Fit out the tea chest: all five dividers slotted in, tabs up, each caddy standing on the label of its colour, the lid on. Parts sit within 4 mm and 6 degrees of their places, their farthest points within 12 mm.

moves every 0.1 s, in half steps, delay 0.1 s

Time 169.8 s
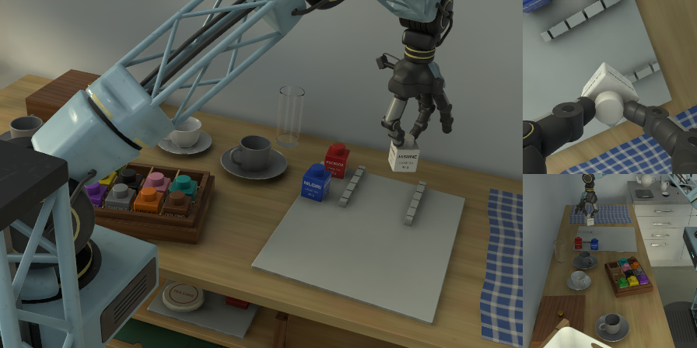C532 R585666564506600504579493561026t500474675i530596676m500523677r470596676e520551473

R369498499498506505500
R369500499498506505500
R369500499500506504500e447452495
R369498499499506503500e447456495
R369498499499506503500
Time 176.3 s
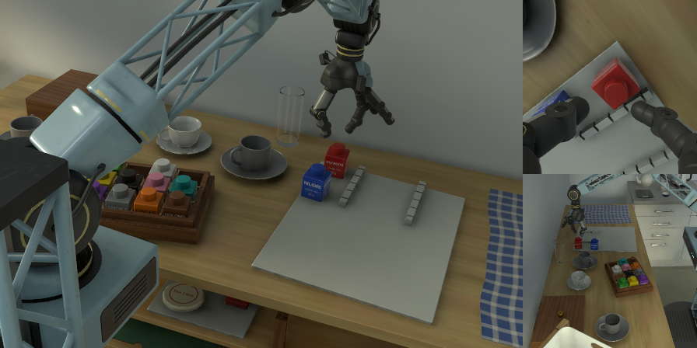C532 R560681595500600500589500546043t500466675i530624657m500532678r470625657e516566498

hold
hold
hold
R500514500e508510499
R500528500
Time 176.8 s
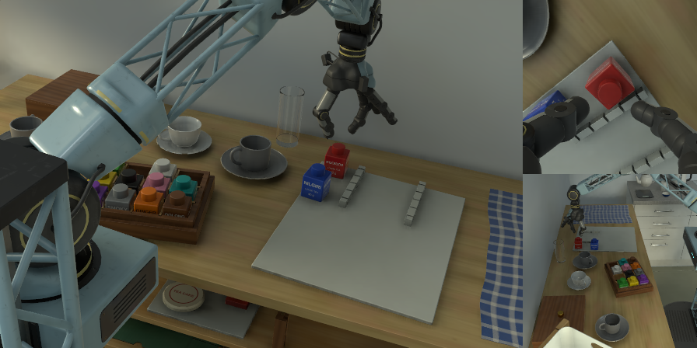C532 R561681595500600501589499546043t500466675i530624657m500532678r470625657e516566498

R500542500
R500542500t500501500m500499500
R497538499t500504500m500496500
R500530500t500508500m500492500
R500514500t500509500m500490500
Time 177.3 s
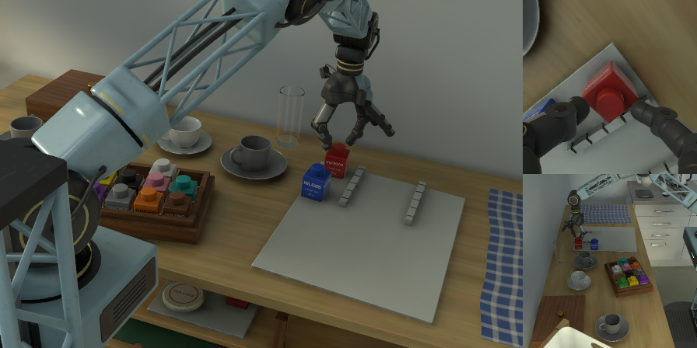C532 R561691595500600500589500546039t500468675i530624657m500530678r470625657e517571500

Rt500502500i500500501m500497500r500499501
Rt500506499i500495504m500491498r500495505
R500500500t500509497i500493506m500485495r500493506
Rt500510496i500492506m500484494r500492506
R500496500t500512496i500492506m500484494r500490508
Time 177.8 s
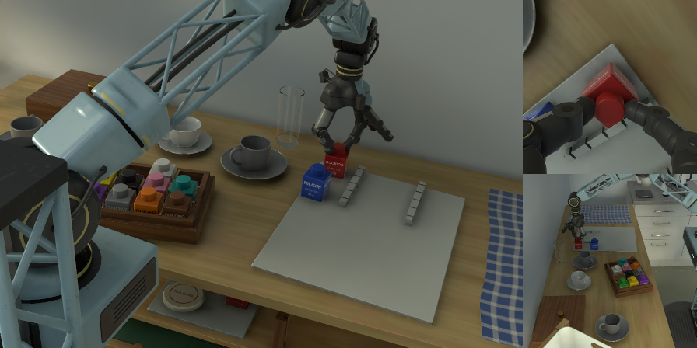C532 R561692595500600501589499546026t500474675i530619661m500524677r470619662e518571500

R500482500t500511497i500492506r500493505
R498460501i500492505
R490430497i500492505r500498501
R476408492i500492505r500497502
R445404485i500492505r500495503e468428467
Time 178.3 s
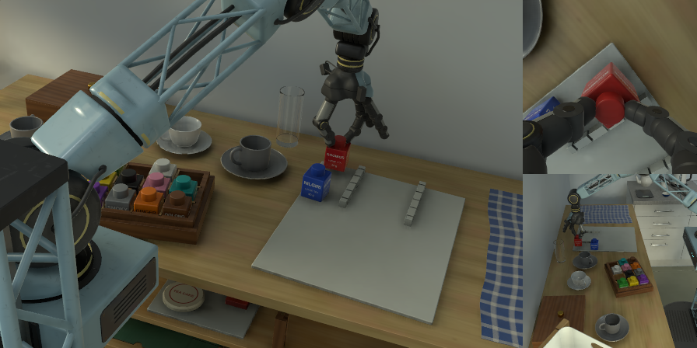C532 R559683595500600501589499546026t500475675i530608669m500523677r470609670e514564497

R416418477i500492505
R392442471498496501500i500491504
R383462468498494501500i500493503r500497501
R376480468498492501500
R376490466499492503500r500497502e451442474
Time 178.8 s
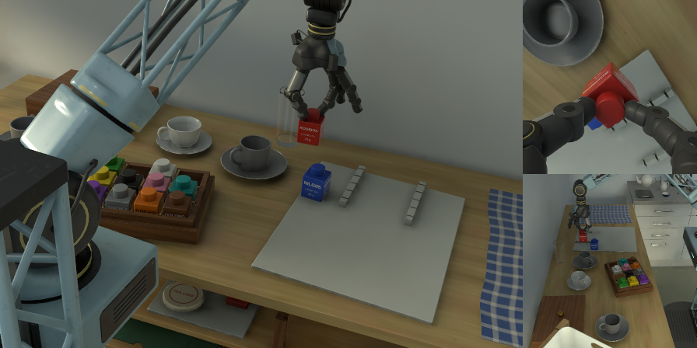C532 R536666588501600501588499548026t500475675i530596675m500523677r470603673e501544489

R374496467499492503500r500495502e454450475
R376498466499492503500e453454477
R374500467500490500500r500498501e448458481
R372498468500490500500r500497501e449460483
R373498465499490503500
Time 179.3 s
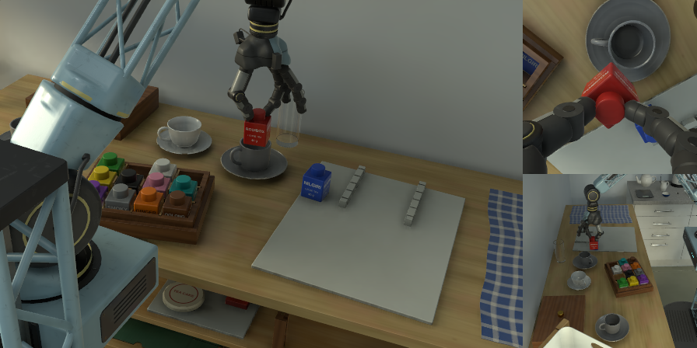C532 R504666580501600501583498555026t500475675i530595676m500523677r470598675e488531483

R376498466499492503500
R376500468499490503500
R374500467498490501500
R376500466
R376502466500496500500
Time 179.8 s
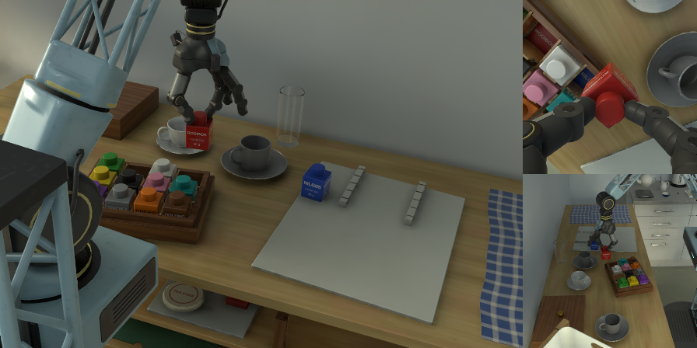C532 R472666571501600501579499562026t500475675i530595676m500523677r470595676e474523481

R382504471e457482495
R393506473
R421510479499500503500
R449514485
R476510494
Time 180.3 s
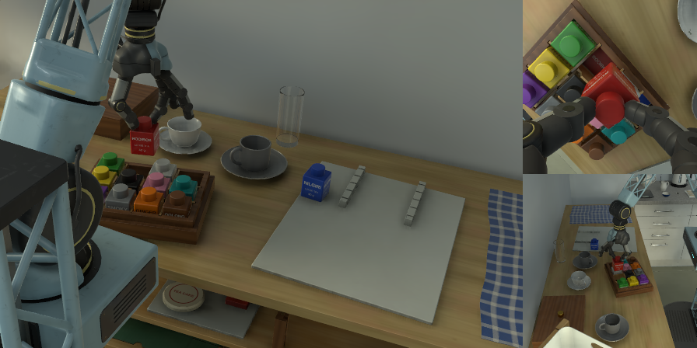C532 R446668565501600501578499562026t500475675i530595676m500523677r470595676e464521481

hold
hold
hold
R502508499498498501500
R499520498
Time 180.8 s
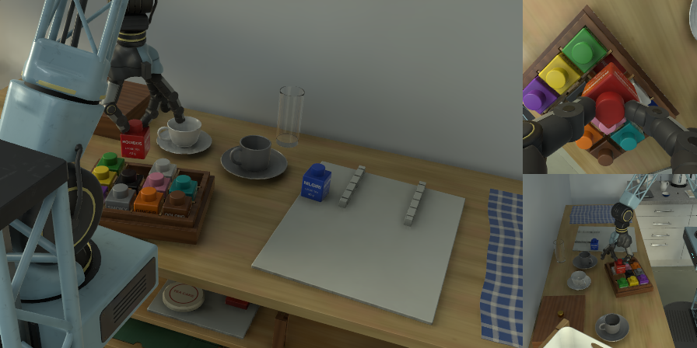C532 R444669564500600501578499562026t500475675i530595676m500523677r470595676e464521482

R500534500
R500542500
R502550499
R500556500
R500558500
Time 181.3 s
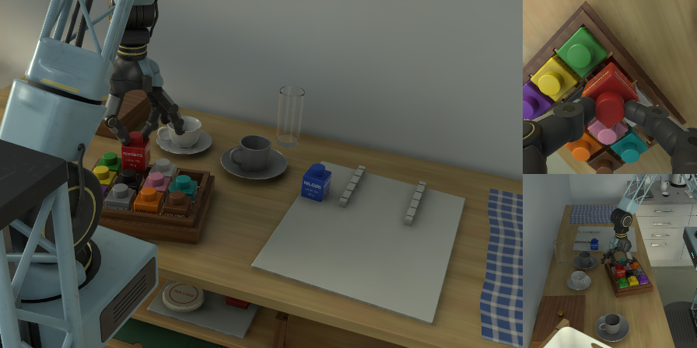C532 R444679564500600499578500563026t500475675i530595676m500523677r470595676e466526490

R500556500
R500548500
R499536498
R499518498e507510512
R499506498e508506503
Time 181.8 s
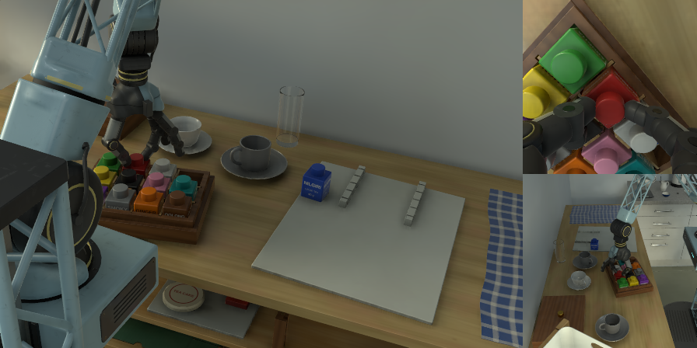C532 R444691564500600500578500563026t500475675i530595676m500523677r470595676e467531497

Re504502500
hold
hold
R500502500t500506499m500492498
R500504500t500499500m500499500
